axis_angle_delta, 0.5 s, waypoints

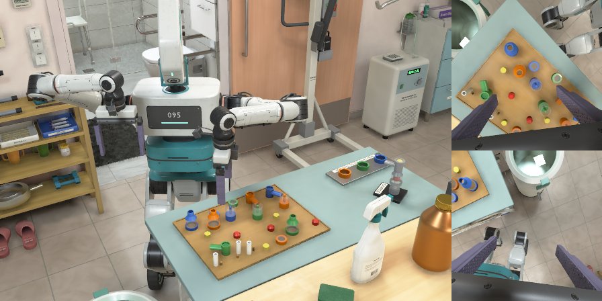R 321 -160 226, 0 0 -100, 1 -100 0, 128. L 445 201 164, -7 0 -100, -99 11 7, 128. Base. Camera 1713 281 1030, -87 -5 -50, -5 100 -2

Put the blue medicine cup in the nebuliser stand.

right position: 0.0 0.0 0.0
left position: -1.9 0.6 -1.4; rotation: 0.06 -0.03 1.00 32.7
base: 0.0 0.0 0.0
